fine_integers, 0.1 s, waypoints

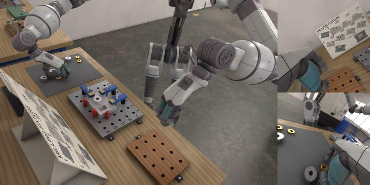R 258 -619 2, 0 7 -100, 2 100 7, 20, tips 25 30 133, 25 87 135, 8 54 93. L 666 -85 226, 0 0 -100, -71 71 0, 28, tips 22 -34 153, 34 -82 155, 9 -82 154. Camera 1188 -231 755, -76 4 -64, -4 99 12
25763,-61943,215,-268,-31392,-1048,2033,2464,2980,13284,2530,8668,13512,830,5439,9306,66612,-8515,22634,-11991,29034,-16,2762,2155,-3403,15293,3420,-8198,15483,873,-8211,15414

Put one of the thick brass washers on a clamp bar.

25719,-62039,-110,-260,-31420,-1173,2059,2366,3065,13354,2528,8572,13509,905,5440,9270,66619,-8508,22598,-11993,29035,-23,2833,2083,-3353,15316,3421,-8191,15485,874,-8204,15417
